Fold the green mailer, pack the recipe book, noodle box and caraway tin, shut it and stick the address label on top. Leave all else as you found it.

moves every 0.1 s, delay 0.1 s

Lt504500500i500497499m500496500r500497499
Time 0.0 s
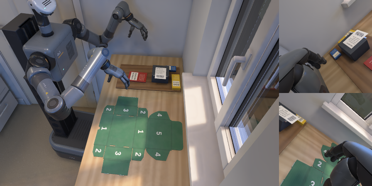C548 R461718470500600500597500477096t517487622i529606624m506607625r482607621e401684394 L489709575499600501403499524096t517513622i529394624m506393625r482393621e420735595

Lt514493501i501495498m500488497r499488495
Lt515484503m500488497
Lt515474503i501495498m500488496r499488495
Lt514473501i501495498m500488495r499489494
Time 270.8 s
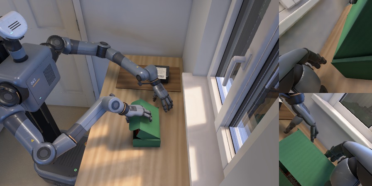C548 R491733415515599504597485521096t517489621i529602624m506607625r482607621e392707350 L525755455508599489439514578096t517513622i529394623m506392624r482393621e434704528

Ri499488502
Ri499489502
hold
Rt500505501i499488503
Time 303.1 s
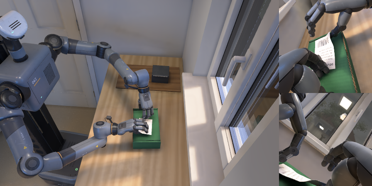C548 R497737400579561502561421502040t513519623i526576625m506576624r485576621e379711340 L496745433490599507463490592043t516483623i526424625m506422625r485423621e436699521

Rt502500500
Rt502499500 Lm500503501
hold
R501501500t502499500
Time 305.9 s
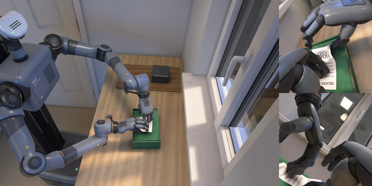C548 R497738403579562503562421502042t517517624i526576625m506576624r485576621e380712341 L496745425489599509462487592041t516483623i526424625m506426624r485424621e438698513

Rt500501500 Lm500495502
hold
Lr500500501
R501501500500500503500 L499508502m500494503
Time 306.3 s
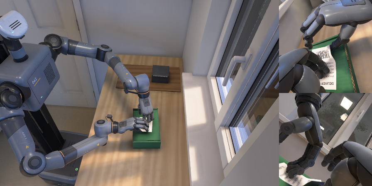C548 R497738403579562503562421502042t517517624i526576625m506576624r485576621e380712341 L496745425489599509462487592041t516483623i526424625m506426624r485424620e438698513

R503501499499500508500
R504501499499500512500e507485496 Lm500493503
R503502499499500513500e509482496
R503502499499500513500 Lm500493503
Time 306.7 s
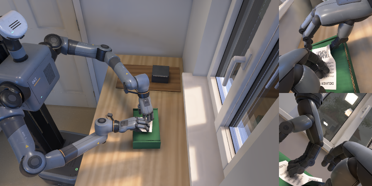C548 R498738403572569502569428503041t517518624i526576625m506576624r485576621e381709340 L496745425489599509462488592041t516483623i526424625m506426624r485424621e438698513

R504502499499500514500 Lm500492503
R504502499499500513500t499499500
R503502499500500513500
R502502498500500514500 Lm500491503
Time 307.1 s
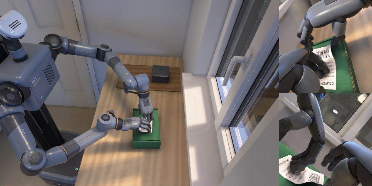C548 R498739402557582502582443504041t517518624i526576625m506576624r485576621e386702339 L496745425489599509462488592041t516483623i526424625m506426624r485424621e438698513

R502502497499500514500
R502503497499501513500
R501503496499501513500 Lm500491503
R501503496499500513500e510479502 L500508501
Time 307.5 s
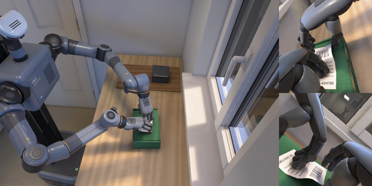C548 R498741402539592501592460503041t517518624i526576625m506576624r485576621e390694340 L496745425489599509462488592041t516483623i526424625m506425624r485424621e438698513

R501502495499500513500e510479503
R501502497500500511500e509484504 Lm500490503
hold
Rt501500500
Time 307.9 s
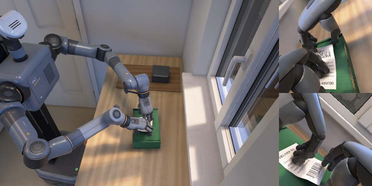C548 R497742400522597501597478504042t516517624i526576625m506576624r485576621e394686341 L496745425489599509462487592041t516483623i526424625m506425624r485424621e438698513

hold
Lm500489503
hold
hold
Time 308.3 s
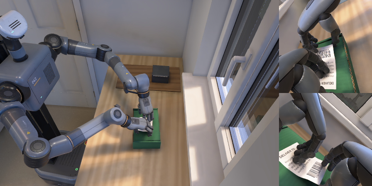C548 R497742401521598501598479504042t517517624i526576625m506576624r485576621e394686341 L496745425489599509462487592041t516483623i526424625m506425624r485424621e438698513

R503502499
hold
Lm500488503
hold
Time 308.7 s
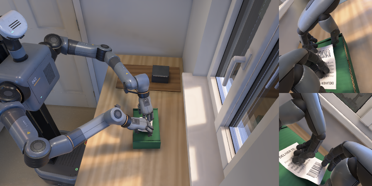C548 R497742401521598501598479504042t517517624i526576625m506576624r485576621e395686341 L496745425489599509462487592041t516483623i526424625m506425624r485424621e438698513

hold
R495497488499495505500
R489493476498491509500 Lm500488503
R486492472497488512500
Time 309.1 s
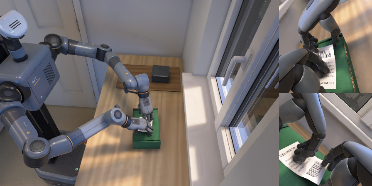C548 R496741399518598501598482507042t517517624i526576625m506576624r485576621e394684340 L496745425489599509462488592041t516483623i526424625m506425624r485424621e438698513

R484496474497485514500 Lm500487503
R482500478497483516500
R482505482496483516500
R489511490498489511500
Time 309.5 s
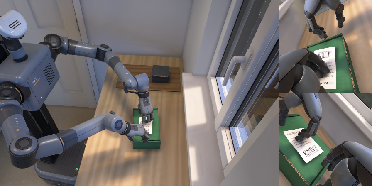C548 R488739388499600498596501528042t517517624i526576625m506576624r485576621e389672336 L496745425489599509462487592042t516483623i526424625m506425624r485424621e438698513

R498515496
R501514499500499501500 L500508500
R502510500 Lm500487503
hold
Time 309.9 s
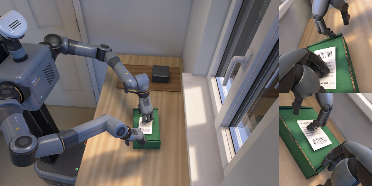C548 R485743385491600496592510538041t517517624i526574624m506576624r485576621e390672336 L496745425489599509462487592042t516483623i526424625m506424624r485424621e438698513

R500507499
Ri500503501
hold
L501508498
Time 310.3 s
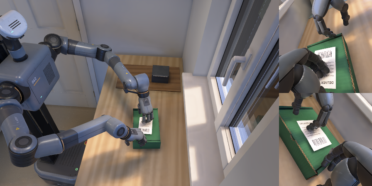C548 R485743385492600496592509538041t517517624i526574624m506576624r485576621e390672336 L496745425489599509462487592042t516483623i526424625m506424625r485424621e438698513

Ri500503501 L503507493
Ri500504501 L505506486
L506506482501501502500
L505507482500501502500
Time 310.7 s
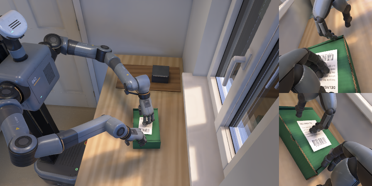C548 R485743386492600496592509538041t517517624i526574625m506576624r485576621e390672336 L497745422489599509462487592042t516483623i526424625m506424625r485424621e438698509

L502507482
Ri500505500 L500507481
L500507480
L500507481
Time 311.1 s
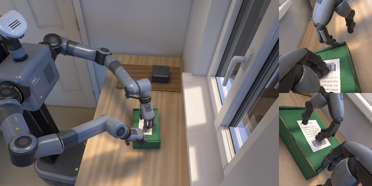C548 R485743386492600496592509538041t517517624i526575625m506576624r485576621e390672336 L497745414488599509463487592042t516483623i526424625m506423625r485424621e439697502

L497507484m500489502
Ri500505501 L492506488
L487506495
L487506503m500492502
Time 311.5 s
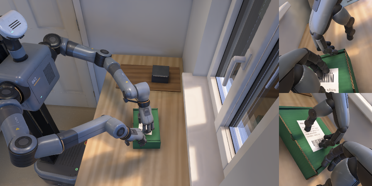C548 R485744385492600496592509538041t517517624i526574624m506576624r485576621e390672336 L495745408488599509462487592044t516483623i526424625m506420625r485424621e439697497

Ri501506501 L492505510m500495502
L497505515m500499501
Ri501506501 L500506519m500505500
L502505520m500508500
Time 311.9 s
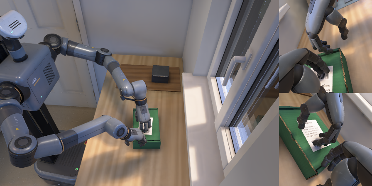C548 R484743385492600497592509538041t517517624i526575624m506576624r485576621e389672336 L492744412489599508463488592048t516483623i526424625m506412626r485424621e439698503

R501507500i501507501 L503505521m500509500
L503504520m500508499
L502504519m500507499
L502503519m500505499
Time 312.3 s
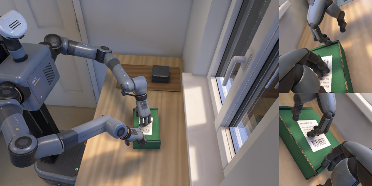C548 R485743385492600497592509538041t517517624i526575624m506576624r485576621e389672336 L492745421488599509463487592043t516483623i526424625m506422625r485424621e438699510

R501507499 L502503518
Ri501508501 L502503516
L502503510m500501500
Ri501509501 L502504504501500501500
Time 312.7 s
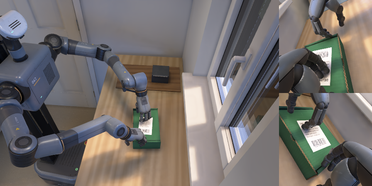C548 R485743385492600496592509538041t517517624i526574624m506576624r485576621e390672336 L493745428488599509463487592041t516483623i526424625m506426625r485424621e437700516

hold
Lm500499500
Ri501510501
hold
R501504498t500498500i501513501m500503501r500503500 L501500502t500503500i500497500m500495500r500497500
R501489496t500492500i502520500m500509501r499508500 L500483507t500508500i501491500m500488500r499492500
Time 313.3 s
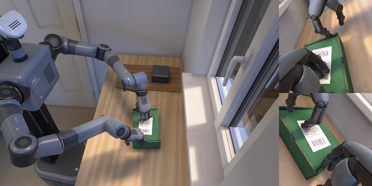C548 R485743385492600497592509538041t517517624i526575625m506576624r485576621e390672336 L493745428488599509463487592041t516483623i526424625m506426624r485424621e437700517

R502473492t500487500i502521498m500514500r499513500e495483498 L499465514t500514500i501486500m500483500r499486500
R501466480t500487500i501507499m500513500r499512500 L495465529t500513500i501488500r499487500
R498473469i500499500r499508500 L490475544m500494500
R499480462i500495501m500503500 L489483550
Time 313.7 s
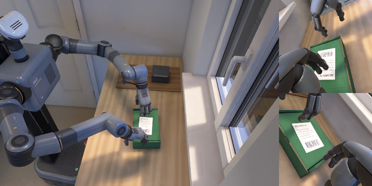C548 R485735381491599496592510538069t517506624i528596624m506588625r484588621e387667335 L492734435488599510463486592067t516495623i527411625m506410624r484411621e436696523

R502484461 L491486548500500501500
R502489469 L494490537
R500493480 L496494525
R500497490 L497497512
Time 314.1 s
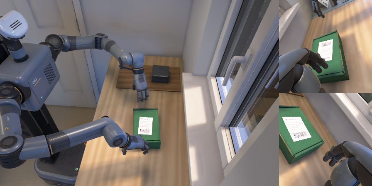C548 R485727365491600496592510538073t517502624i528591625m506591625r483591621e382665332 L488728455488599509463487592072t516498623i528409625m506409624r483408621e430694540

R500500497 L499499504
hold
hold
hold
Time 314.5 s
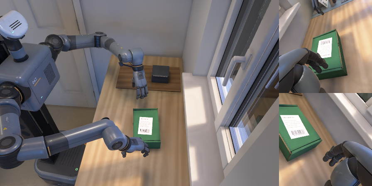C548 R485726363491600496592510538073t517502624i528591625m506591625r483591621e382664332 L488727458487599510463486592072t516498623i528409625m506409624r483408621e428693542

hold
R498499500
R498499501
R499499500
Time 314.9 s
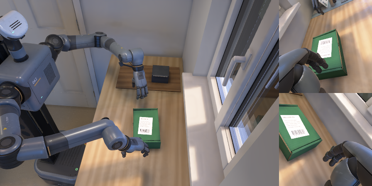C548 R485726363491599496592510538073t517502624i528591625m506591625r483591621e381664332 L488727458487599510463486592072t516498623i528409625m506409624r483408621e429693542

hold
hold
hold
hold
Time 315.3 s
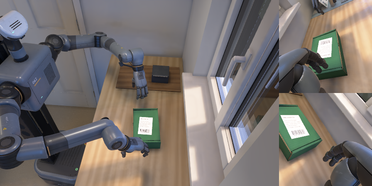C548 R484726363491599496592510538073t517502624i528591625m506591625r483591621e381664332 L488727458487599510463486592072t516498623i528409625m506409624r483408621e429693542

hold
hold
hold
hold
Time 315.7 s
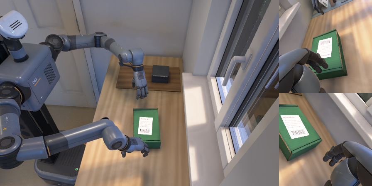C548 R484726363491599496592510538073t517502624i528591625m506591625r483591621e381664332 L488727458487599510463486592072t516498623i528409625m506409624r483408621e429693542

done
